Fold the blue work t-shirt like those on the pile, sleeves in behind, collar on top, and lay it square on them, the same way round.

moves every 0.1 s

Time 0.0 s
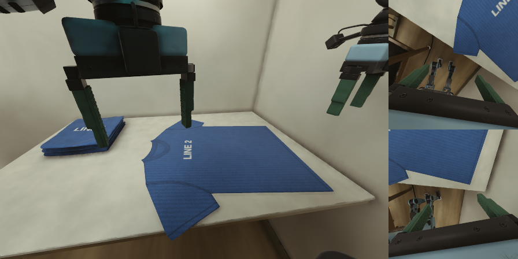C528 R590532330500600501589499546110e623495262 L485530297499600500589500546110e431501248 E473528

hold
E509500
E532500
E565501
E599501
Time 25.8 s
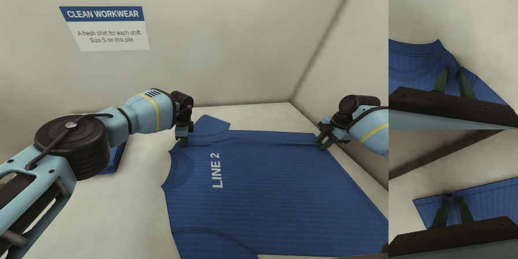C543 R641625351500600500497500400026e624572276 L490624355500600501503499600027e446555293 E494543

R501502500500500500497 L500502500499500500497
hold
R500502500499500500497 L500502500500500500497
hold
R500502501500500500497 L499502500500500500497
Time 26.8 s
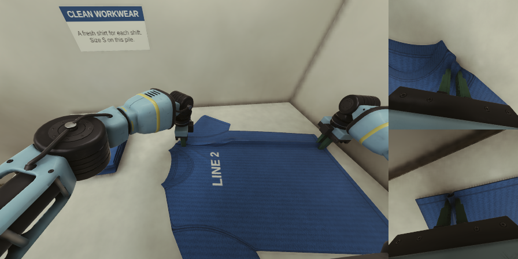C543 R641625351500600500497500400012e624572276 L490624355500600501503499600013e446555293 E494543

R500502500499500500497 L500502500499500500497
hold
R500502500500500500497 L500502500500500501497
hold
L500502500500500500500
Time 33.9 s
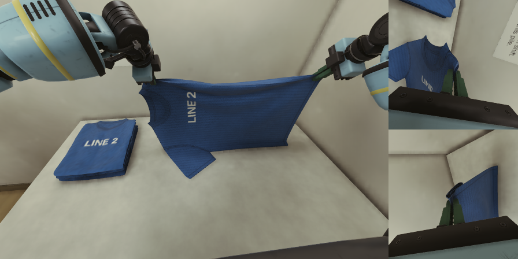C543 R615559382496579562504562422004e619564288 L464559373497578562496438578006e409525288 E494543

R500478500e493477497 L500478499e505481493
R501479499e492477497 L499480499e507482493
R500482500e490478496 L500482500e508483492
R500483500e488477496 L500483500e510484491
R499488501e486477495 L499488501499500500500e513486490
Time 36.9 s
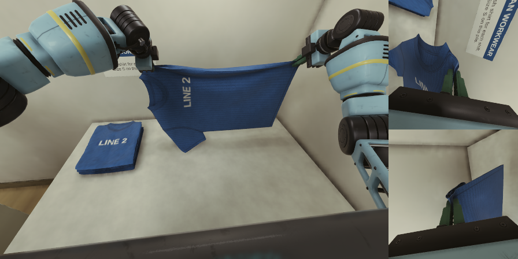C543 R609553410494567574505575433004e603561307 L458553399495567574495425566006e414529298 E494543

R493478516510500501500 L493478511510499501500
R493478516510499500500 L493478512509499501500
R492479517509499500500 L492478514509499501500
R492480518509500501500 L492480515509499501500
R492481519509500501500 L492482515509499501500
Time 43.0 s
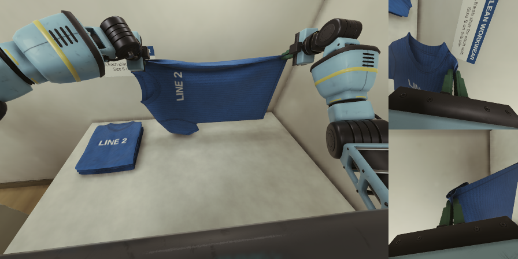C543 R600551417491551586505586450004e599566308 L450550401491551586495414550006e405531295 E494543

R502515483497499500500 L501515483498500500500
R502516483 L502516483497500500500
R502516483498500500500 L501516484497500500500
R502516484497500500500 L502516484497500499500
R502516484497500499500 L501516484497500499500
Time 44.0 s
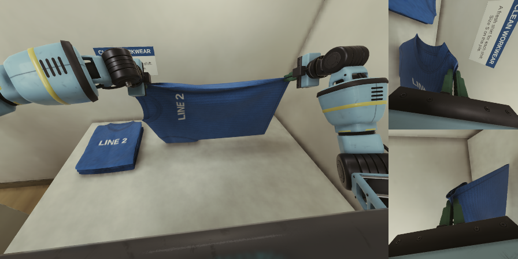C543 R602568399491559581506581442004e609583296 L451568383492559581494419558006e395534291 E494543

R501516484497500500500 L501516484497500500500
R502516483497500499500 L502516484497500500500
R503516483497500499500 L502516483497500500500
R502517483497500500500 L502516483497500500495
R501516484497500500500 L502516483
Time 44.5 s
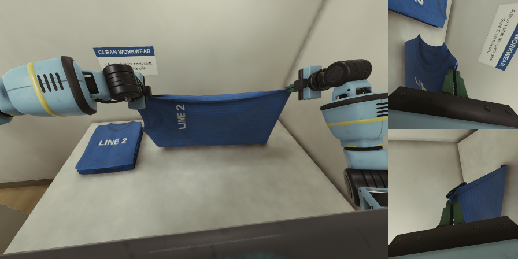C543 R603577390492562578506578438004e613590288 L452576375492562578494422562004e392537289 E494543

R502516484497500500500 L501516484498500499500
R502516483497500500500 L501516484497500499500
R502516483497500500500 L502516484497499500500
R502517484 L502516483497500500500
R502517484498500499500e509507484 L502516483497500500500
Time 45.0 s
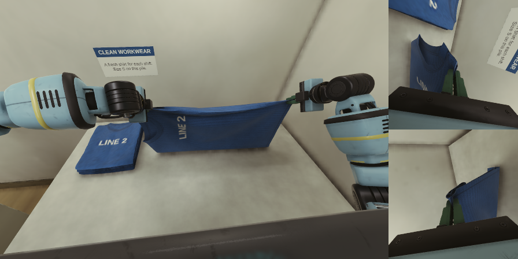C543 R604585381492565575506576435004e617595280 L453585366492566575493425565004e389541288 E494543

R502516484497500499500 L501516484497500500500e497502499
R502516484497500500500 L501517484
R502516484498500500500 L502516484498500500500
R502517484498500500500 L502517484497500500500
R502517484497500500500 L502517484497500500500
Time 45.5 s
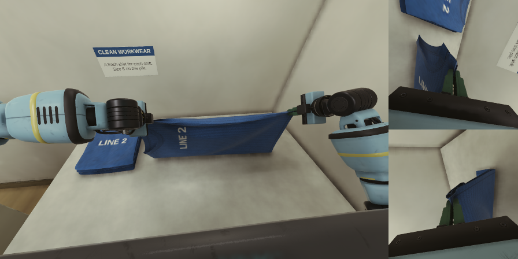C543 R605594372492569572507573432004e620599271 L454594357492569572493428569004e388543287 E494543

R501517484497500500500 L502517484498500500500
R502516484497500499500 L502516484498500500500
R502517484 L501517485497499499500
R502517484498500500500 L501516485
R501517485497500500500 L501517484498500500500
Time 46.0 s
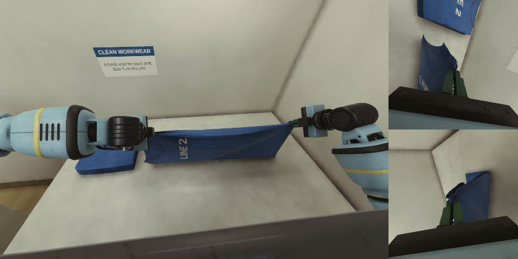C543 R606603364493571570507570429004e622603262 L455603348493572569492430571004e387548287 E494543

R501516485 L502516484497500500500
R502516484498500500500 L502517484497500500500
R502517484497500500500 L502517484498500500500
R502516484 L501516484498500500500e500505499
R502516485497500499500 L501516485498500500500
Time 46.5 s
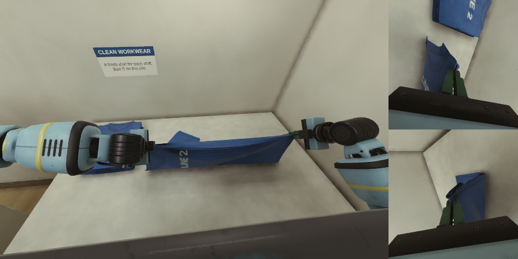C543 R606612356493574567507567426004e623607253 L456612340493574566492433574004e386552286 E494543

R502514487 L502514487498500500500
R501514488498500500500 L502513488498500500500
R501510490498500500500 L501510490498500500500
R501507493 L500508492
R500504496 L500504496
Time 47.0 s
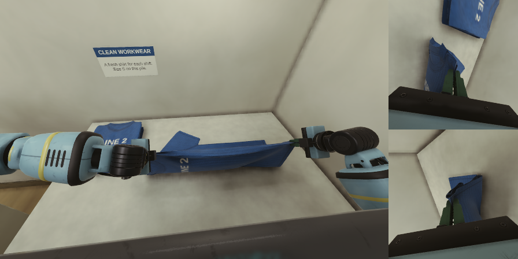C543 R607618351493576565508565424004e622609247 L456617335493576564492435576004e386555286 E494543

hold
hold
hold
hold
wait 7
R501503497499500500500 L500502497
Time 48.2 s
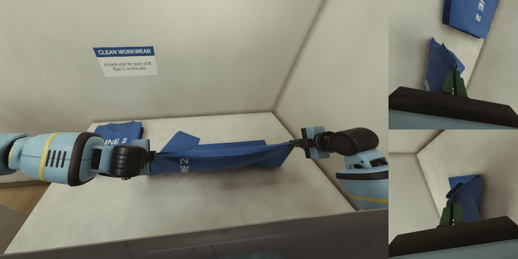C543 R607618350493576565508565424004e622609246 L457617335493576564492435576004e386555286 E494543

R501505494 L501505494
R501507491499500500500 L501507491499500500500
R502508489498500500500 L501509490
R502510488 L501510488498500499500
R502512487498500499500 L502512486
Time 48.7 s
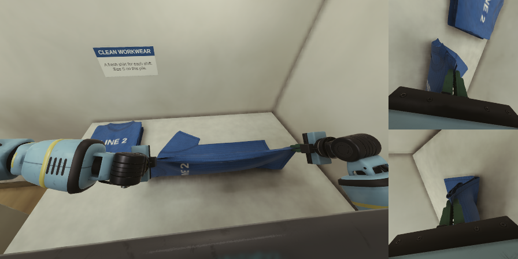C543 R608621346493577563508563423004e622610242 L457621330493577563492436577004e386558286 E494543

R502513485498501499500 L502512485498500500500
R502513485498501500500 L502513485498500500500
R502512485498500500500e501500484 L502512486498500500500
R502513485 L502513485498500500500e502506501
R502513485498500500500 L501513486498500500500e502506501
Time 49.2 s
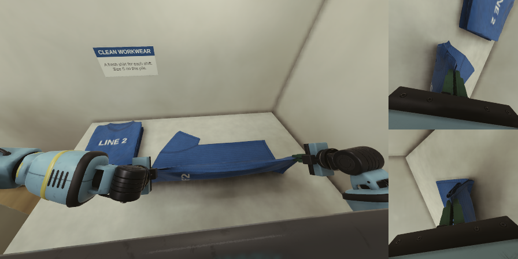C543 R609628338494579561508561421004e621611233 L458628322494579561492439579004e387563286 E494543

R502513486497500500500 L501513486e502508500
R501514486497500500500 L502514485498500500500
R501514486498500499500 L502513486498500499500
R502514486498500499500 L502514486497500500500
R502514486497500500500 L501514486497500500500
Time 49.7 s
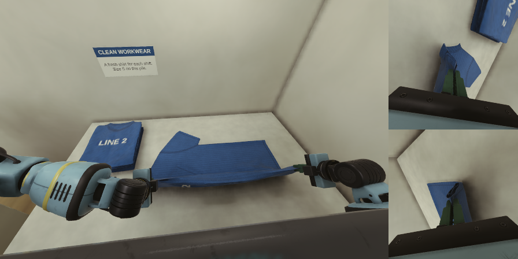C543 R609636330494582558508558419004e620612225 L459635314494581558491442581004e388567286 E494543

R502514486497500500500 L501514486
R501514486497500500500 L501515486498500500500
R501514486 L502514486498500500500
R502514486498500499500 L502514486497500500500
R502514486498500499500 L502514486
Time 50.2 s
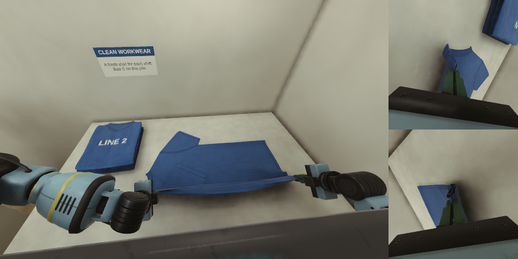C543 R610643323494584554509554417004e618612218 L460643307494584554491445583004e389573285 E494543

R502514486497500500500 L501514486498500499500
R501514486497500500500 L501514485497500499500
R501514486 L501514485
R501514486498500500500 L502514486498500500500
R502514485497500500500 L502514486497500500500e505508500
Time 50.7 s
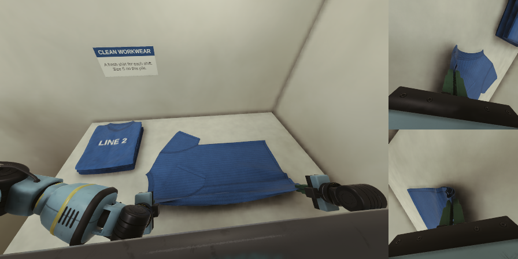C543 R611651315495586551509551415004e615612211 L461651299495586551491448585004e390579283 E494543

R502514486497500499500 L501513486497500500500
R502513486497500499500 L501513486498500500500
R501512485 L501512486498500500500
R502510485498500500500 L502511485
R502509486 L502508486e508502505
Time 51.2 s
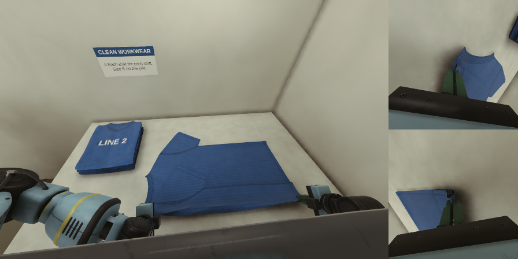C543 R612657307495588547509548412004e613611204 L461657292495588548491452587004e392585282 E494543

R502507487 L502506487e512494511
R501505489 L501505490e513492513
R501503492 L501504492499500500500e511494511
R500502495 L500502495e506497506
Le502498502
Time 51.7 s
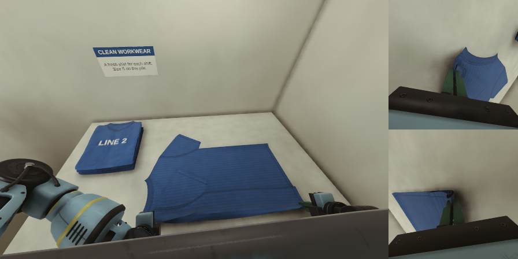C543 R612660302495588547509547412004e611610199 L462659287495588548491452587004e398582287 E494543

L500500499
hold
hold
hold
R500500500500500500524 L500500500500500500524
hold
